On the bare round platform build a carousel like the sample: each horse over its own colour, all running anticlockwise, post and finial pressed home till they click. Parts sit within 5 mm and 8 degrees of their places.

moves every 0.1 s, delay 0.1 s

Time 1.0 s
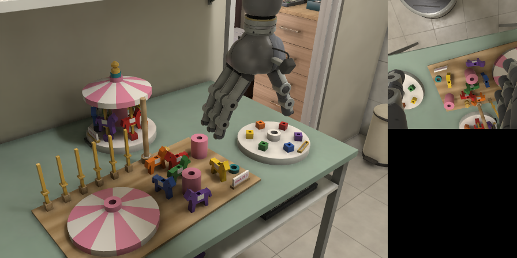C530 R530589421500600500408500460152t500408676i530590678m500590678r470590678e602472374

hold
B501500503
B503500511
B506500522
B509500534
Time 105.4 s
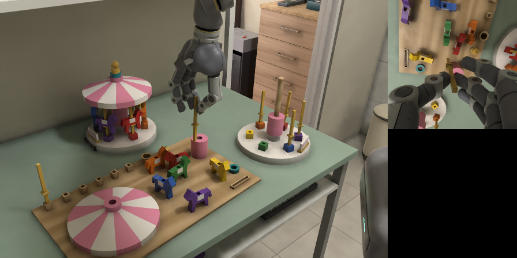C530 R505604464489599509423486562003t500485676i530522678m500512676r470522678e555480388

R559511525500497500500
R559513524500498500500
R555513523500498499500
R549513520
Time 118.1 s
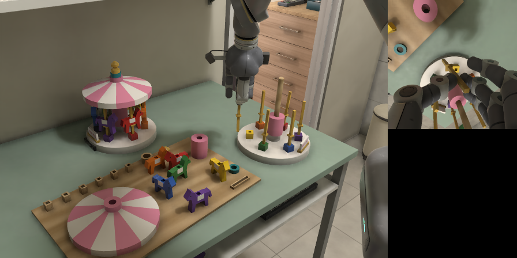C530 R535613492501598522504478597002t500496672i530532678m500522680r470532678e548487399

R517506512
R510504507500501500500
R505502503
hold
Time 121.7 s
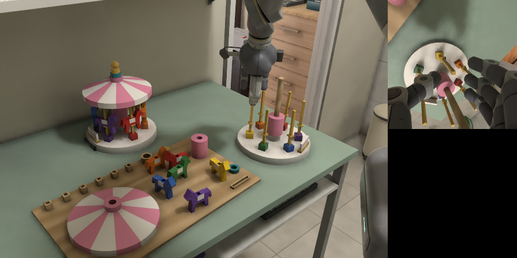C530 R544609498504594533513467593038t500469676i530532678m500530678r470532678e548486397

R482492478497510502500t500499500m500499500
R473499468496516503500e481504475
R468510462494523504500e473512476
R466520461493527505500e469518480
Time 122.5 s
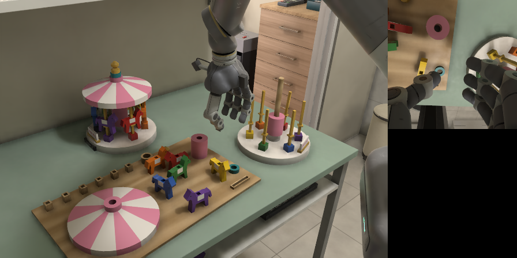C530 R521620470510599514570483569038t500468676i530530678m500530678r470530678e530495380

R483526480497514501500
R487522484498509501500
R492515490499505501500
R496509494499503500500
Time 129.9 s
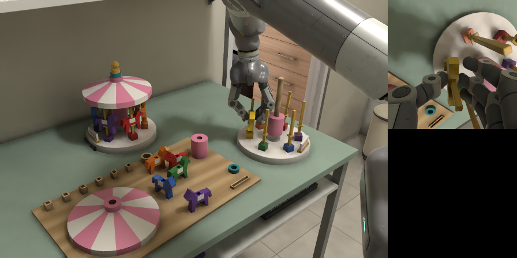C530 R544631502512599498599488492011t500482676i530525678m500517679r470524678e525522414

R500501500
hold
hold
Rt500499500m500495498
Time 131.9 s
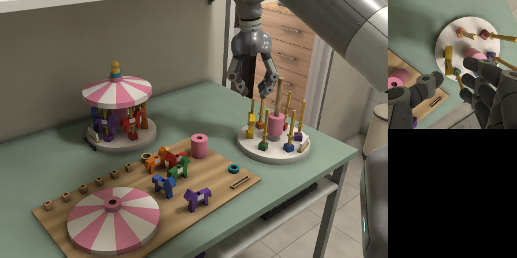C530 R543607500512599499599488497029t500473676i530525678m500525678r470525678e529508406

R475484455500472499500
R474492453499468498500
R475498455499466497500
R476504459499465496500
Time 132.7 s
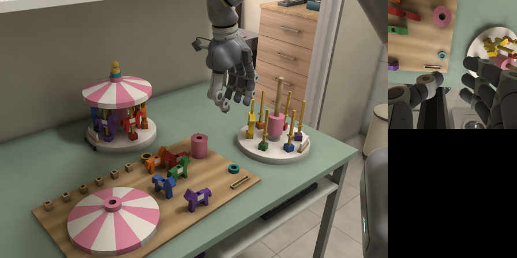C530 R523602464514598511560483578029t500473676i530525678m500525678r470525678e539487374

R479515464499466494500
R480517464499466493500
R480519464499466493500e500500482
R479521462499466493500
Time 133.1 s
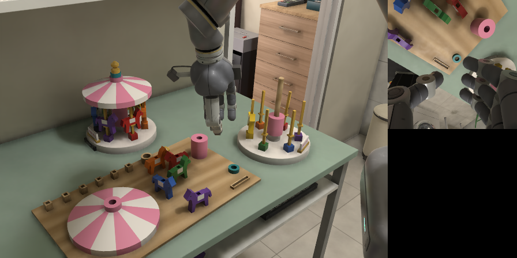C530 R514609448515597518510480598029t500473676i530525678m500525678r470525678e542484366

R478523460499467492500
R478525462499471493500
R480525465499476494500
R484522470499482495500
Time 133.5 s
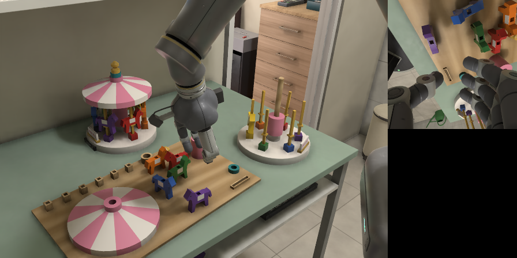C530 R504619431516595525459483590029t500473676i530525678m500525678r470525678e540486358

R487518476499488496500
R491512485499493498500
R495508492499496500500
R498503496
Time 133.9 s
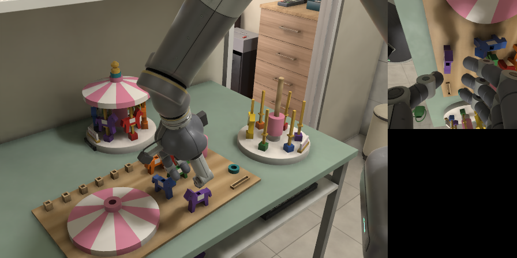C530 R499628421517595528440487579029t500473676i530525678m500525678r470525678e535490353

R500501499500500500500
hold
hold
R501506500
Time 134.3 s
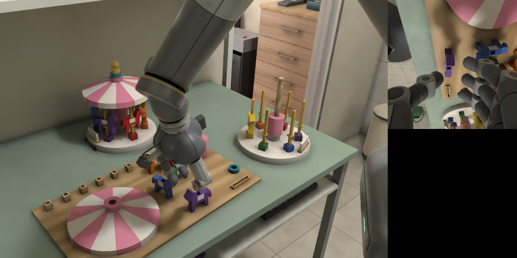C530 R498629420516595528439487578029t500473676i530525678m500525678r470525678e535491353

R501515500
R500522500
R499524500
R500519501
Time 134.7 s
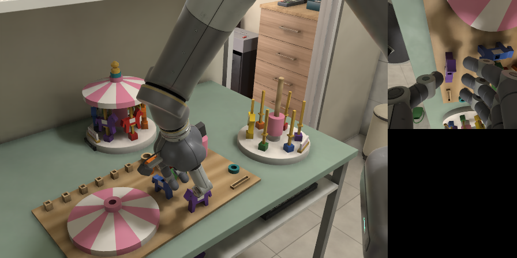C530 R498635420516595528439487578029t500473676i530525678m500525678r470525678e531494354

R500511500
R500505500
hold
hold
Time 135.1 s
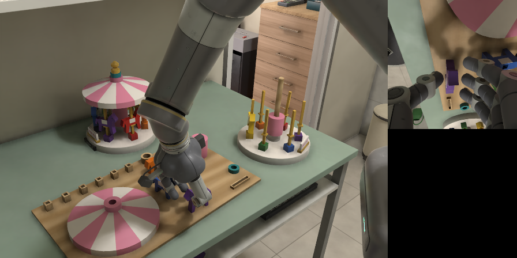C530 R498640420516595528439487578029t500473676i530525678m500525678r470525678e527498354

hold
Rt500508500m500494501
hold
Rm500494500
Rt500504500m500492499
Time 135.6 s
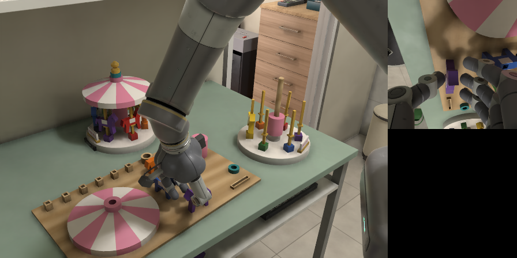C530 R498640420516595528439487578021t500477676i530525678m500522679r470525678e528497355

Rm500492498
Rm500492498
Rt500502500m500491498
Rt500503499
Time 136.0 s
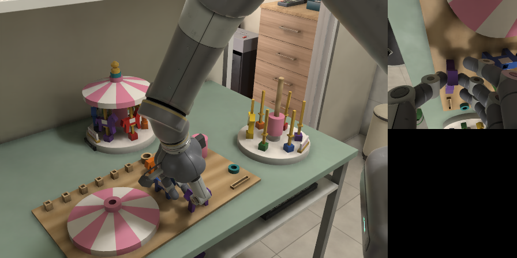C530 R498640420516595528439487578013t500480676i530525678m500516679r470525678e528497355

Rt500505499
Rt500506498
Rt500508497
Rt500509497
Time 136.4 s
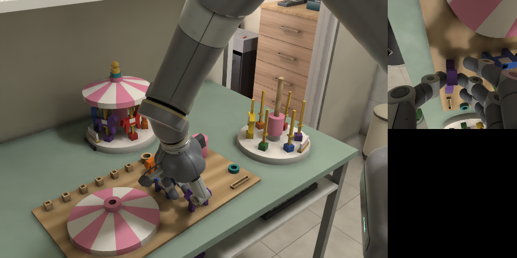C530 R498640420516595528439487578011t500480676i530525678m500515679r470525678e528497355

hold
hold
R500498500
R500493500
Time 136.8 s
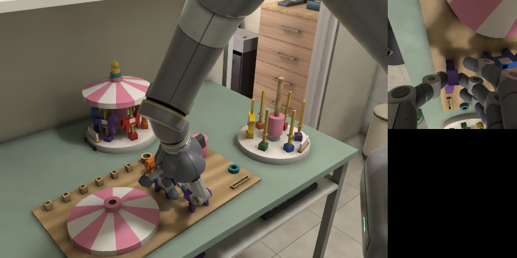C530 R498640420516595528439487578011t500482676i530525678m500516679r470525678e528497355

R501487501500501500500
R507478506499505501500
R514470512499509503500
R524464520498516505500
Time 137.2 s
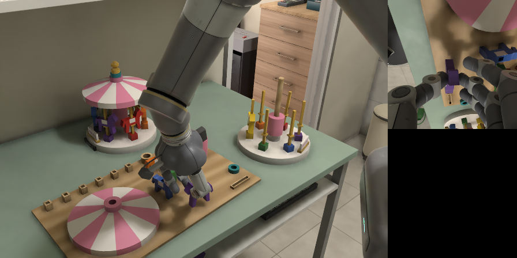C530 R499635421516595527442487580011t500482676i530525678m500516680r470525678e531494355

R532460526498522506500
R537461531497527506500
R538465532497531505500
R538470532496533504500
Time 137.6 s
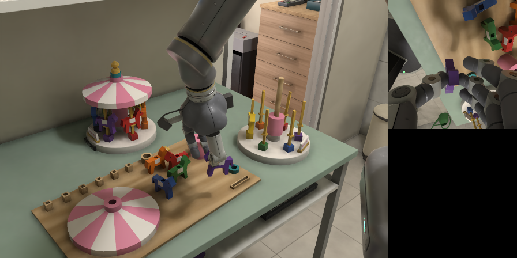C530 R512618431514597519471486595011t500482676i530525678m500516680r470525678e545482362

R537473531496533504500
R536477530497533503500e506497514
R536480530497533502500
R535483530496532500500
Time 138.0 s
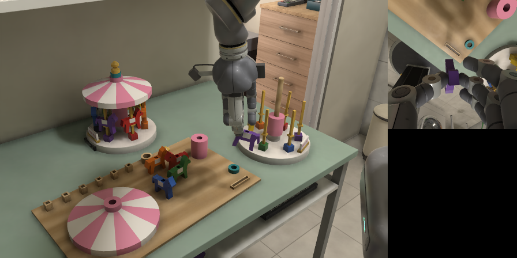C530 R529605445513599505523492597011t500482676i530525678m500516680r470525678e553478369

R536485531496533499500
R537487533496533499500
R537489533496532498500
R539491535496532497500
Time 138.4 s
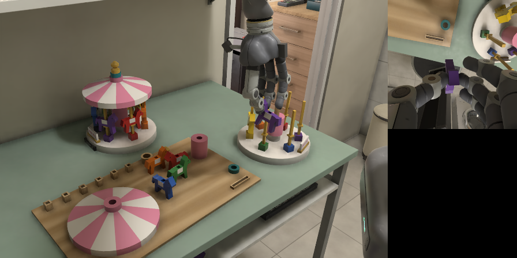C530 R545598459513599492567497574011t500482676i530525678m500516680r470525678e549480379

R540494537496532496500
R542498539496531495500
R543502541496530494500
R539506539496525494500
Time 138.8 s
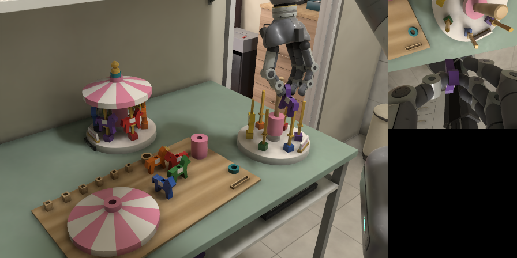C530 R563595475511597480594496533011t500482676i530525678m500516680r470525678e543490398

R534509535497520495500
R528510529499514496500
R521510522500509498500
R513508515500505499500
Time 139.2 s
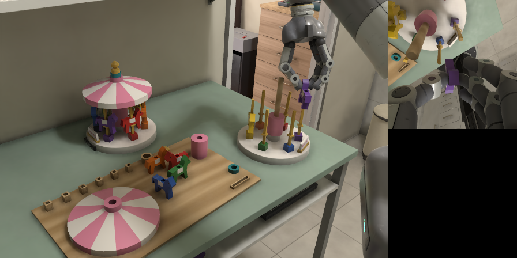C530 R578599490511595471599489501011t500482676i530525678m500517680r470525678e544504420

R507505509500503499500
hold
R500500500
hold
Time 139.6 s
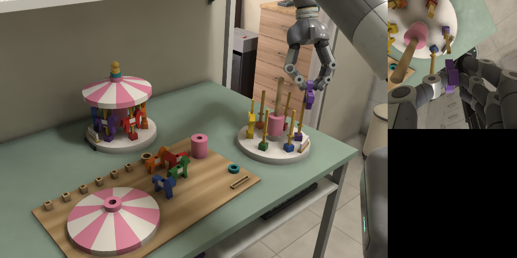C530 R582601495510595469599488495011t500482676i530525678m500517680r470525678e546508426

R500500500
R500500501
R500500506500499499500
R500500512500499498500
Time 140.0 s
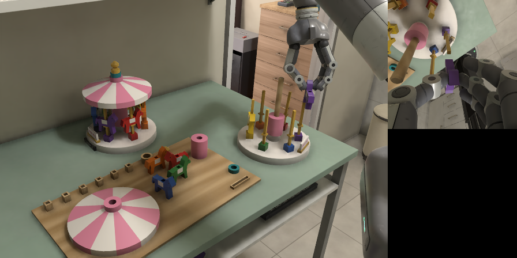C530 R582601496511595470599487496011t500482676i530525678m500517680r470525678e546508426

R500501519499499498500
R501502522499499498500
R501508517500499498500
R500514508
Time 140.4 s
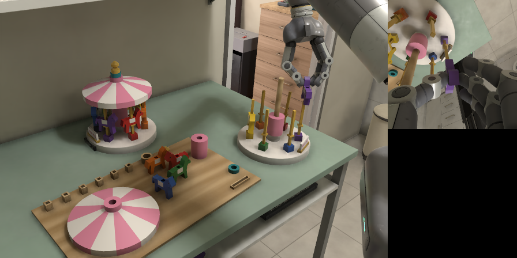C530 R582602504514594469599484498011t500482676i530525678m500517680r470525678e548513432

R500513502
R500510500
R500508500
R500509500
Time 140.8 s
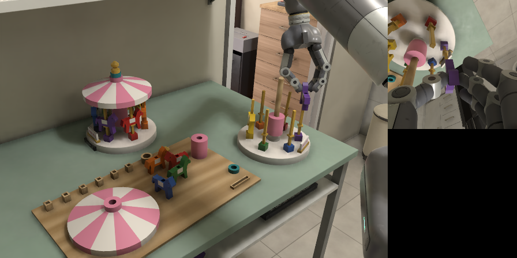C530 R582608505515594469599484498011t500482676i530525678m500517680r470525678e548517434

R500516500
R500524499e494514505
R500527500
R500528500
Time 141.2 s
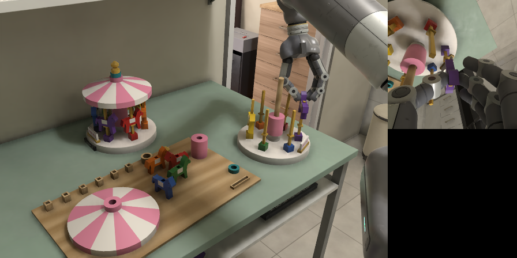C530 R582616505515594469599484498011t500482676i530525678m500517680r470525678e546521435

R501526500
R500523500
R499516500
R499510499
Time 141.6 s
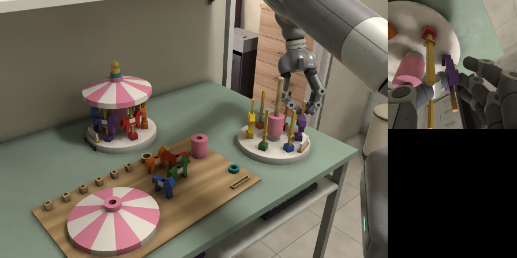C530 R582627505515594469599484498011t500482676i530525678m500517680r470525678e545527438

hold
hold
hold
Rt500499500m500493498
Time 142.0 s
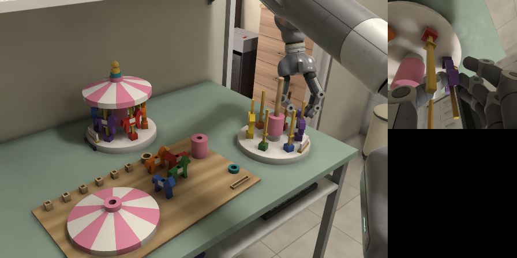C530 R582629505515594469599484498011t500482676i530525678m500517680r470525678e544528438

R500500500500499500500m500498499
Ri500501500m500501500r500501500
Rt500499500i500503500m500503500r500503500
Rt500498500i500504500m500504500r500504500
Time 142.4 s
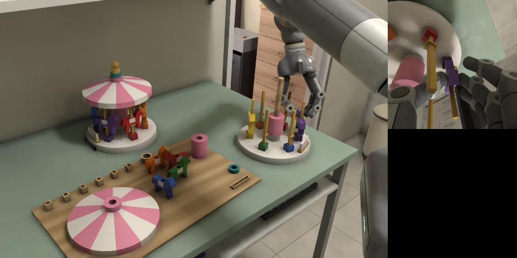C530 R582629505515594470599484499014t500480676i530526678m500518680r470525678e544528438

R500499500t500496500i500505500m500504500r500505500
R500494500t500493500i500502500m500508499r500503500
R500487500500501500500i500499500m500506499r500499500
R500479500i500496500m500503499r500496500
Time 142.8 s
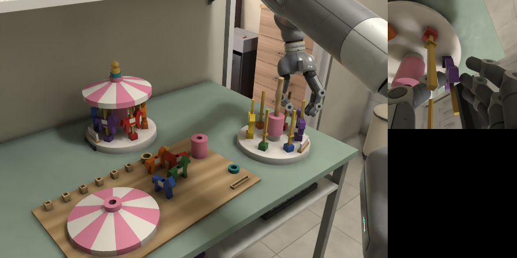C530 R582627505515594469599484498024t500476676i530530678m500524679r470530678e544527438

R500473500i500495500
R500472500i500497500r500497500
R500472500
R501472500
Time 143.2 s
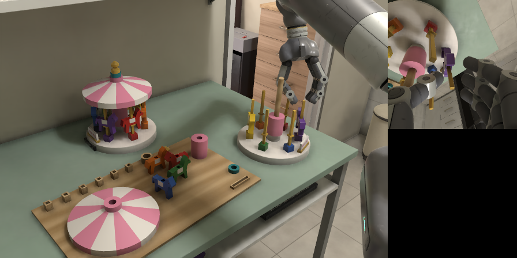C530 R582615505515594470599484498029t500473676i530525678m500525679r470526678e546522436

R500471500499499500500
R499469499499496502500
R497467497499491504500
R490463491499484507500
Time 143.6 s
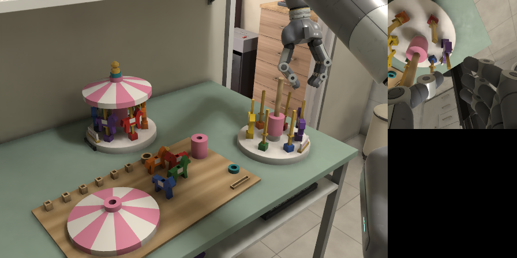C530 R582602505514594470599486503029t500473676i530525678m500525679r470525678e548515433

R480463484499477510500
R471471478499472512500
R466482474500469512500e502469467
R465491474500468512500
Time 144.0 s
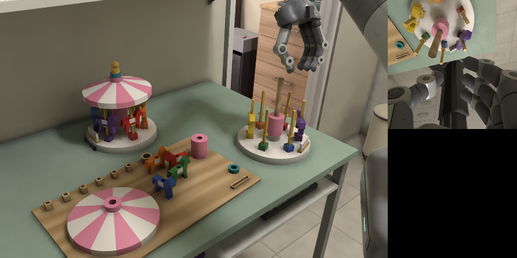C530 R572588497510596474592501539029t500473676i530525678m500525679r470525678e552500422

R466496475500468512500
R469499477501468511500
R471501478501468511500
R471502478501468511500
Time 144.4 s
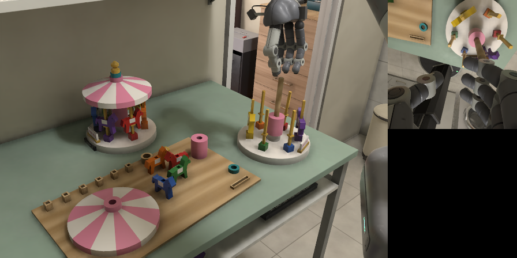C530 R557586486505598479560514579029t500473676i530525678m500525679r470525678e554488408

R472503479503468511500
R473504479503467510500
R474505479504467509500
R475506481504467509500
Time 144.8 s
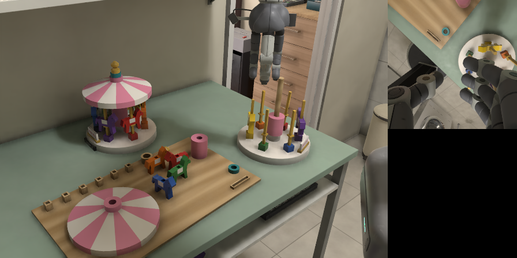C530 R545588477499599484511516598029t500473676i530525678m500525679r470525678e561481400

R475506481504467509500
R475507481505467508500
R475507481506467508500
R475508481506467508500
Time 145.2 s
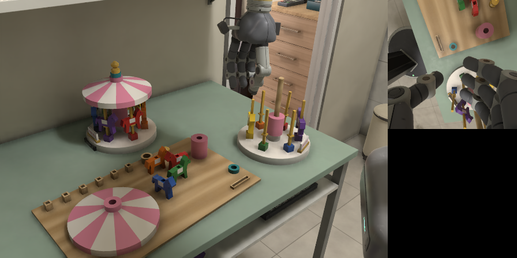C530 R533591468493599489458507591029t500473676i530525678m500525679r470525678e566477394

R476509481507467507500
R476510481508468506500
R475511480508468506500
R475513481508467506500
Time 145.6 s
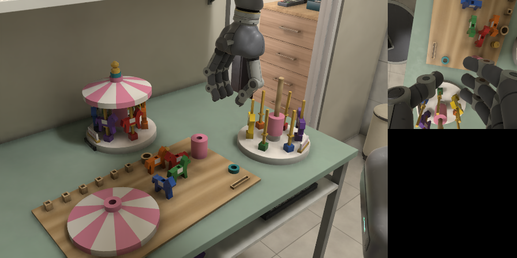C530 R522596460487599495419492558029t500473676i530525678m500525679r470525678e569474390

R476514481508467505500
R475515481509467505500
R474516480510468504500
R474518480511468504500
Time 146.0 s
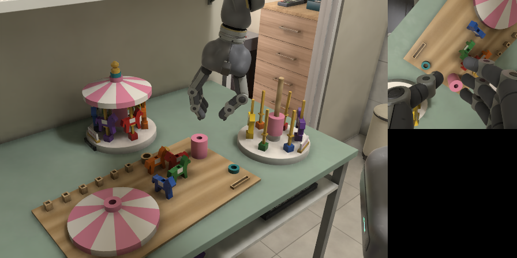C530 R511602451480598500402481509029t500473676i530525678m500525679r470525678e570474388

R474521479511468504500
R473525478511468503500
R472527478511469502500
R472529479511471502500
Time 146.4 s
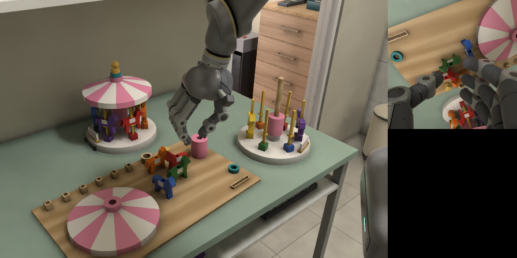C530 R498612442475597505412479457029t500473676i530525678m500525679r470525678e566475389

R475530481510475502500
R480527484508482501500
R484522488505488501500
R489516492503492501500
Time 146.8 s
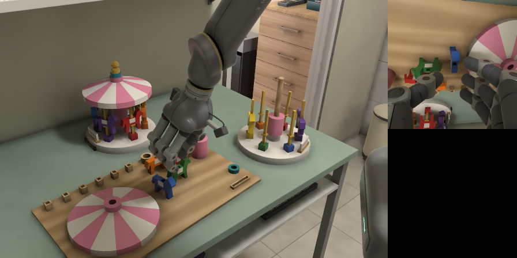C530 R488625434471595509432486428029t500473676i530525678m500525679r470525678e558480393

R495510496502496501500
R498504498
hold
R500500500500500500500
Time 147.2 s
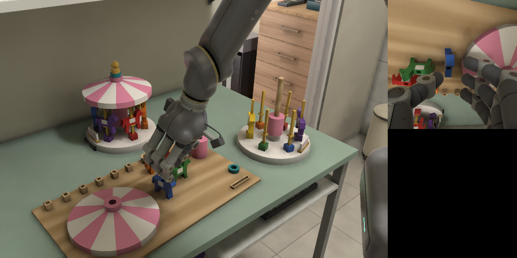C530 R486629432470595510436488424029t500473676i530525678m500525679r470525678e555482396

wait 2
R500507500
R501515501
R501521501
R500523500
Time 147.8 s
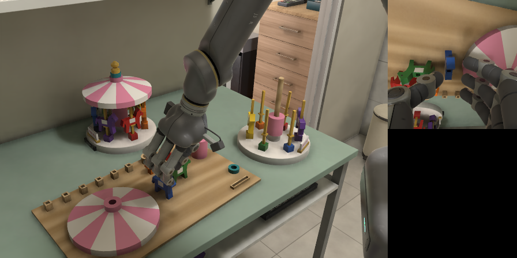C530 R486632432470595510436488424029t500473676i530525678m500525679r470525678e553484398

R500519499
R500513500
hold
hold
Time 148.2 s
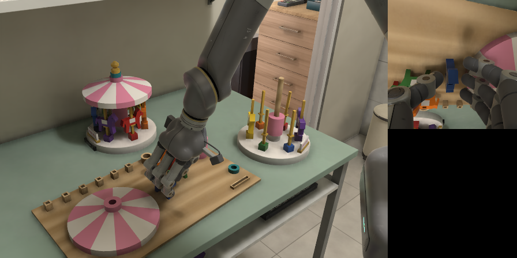C530 R486640432470595510436488424029t500473676i530525678m500525679r470525678e549488403

hold
hold
Rt500508500m500494500
hold
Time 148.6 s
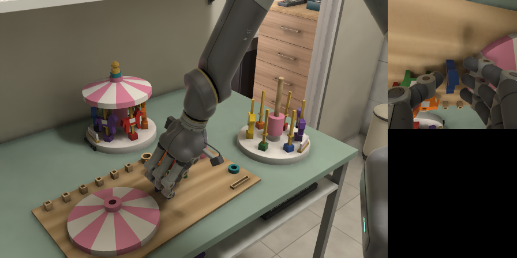C530 R486640432470595510436488424029t500473676i530525678m500525679r470525678e549489403

Rm500494500
Rm500493500
Rm500493499
Rm500492499
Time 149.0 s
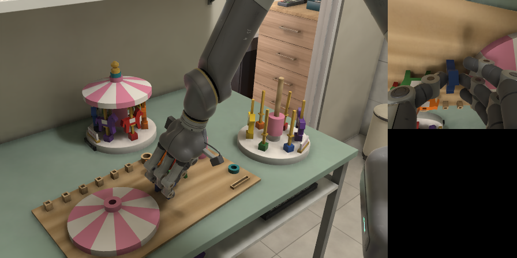C530 R486640432470595510436488424014t500480676i530525678m500518679r470525678e549489403

Rt500502499m500491498
Rt500504499
R500501500t500505498
Rt500507497
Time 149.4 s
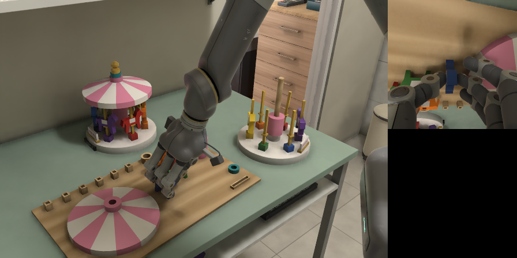C530 R486640432470595510436488424012t500479677i530525678m500515679r470525678e549488403

Rt500508497
Rt500509496
hold
hold
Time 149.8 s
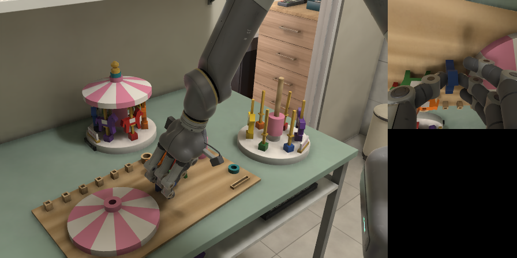C530 R486641432470595510436488424011t500481675i530525678m500516679r470525678e549489403

R500498500
R500493500
R500487500499501500500
R501477500497508501500e509487484
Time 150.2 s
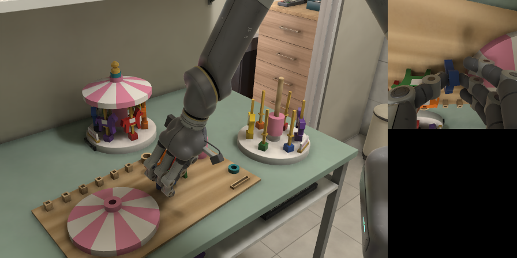C530 R486639432470595510436487424011t500482675i530525678m500516680r470525678e550488402

R502468502494516501500e512483476
R504462503491523501500e515482473
R507460505489529502500e517482473
R509462506488532502500
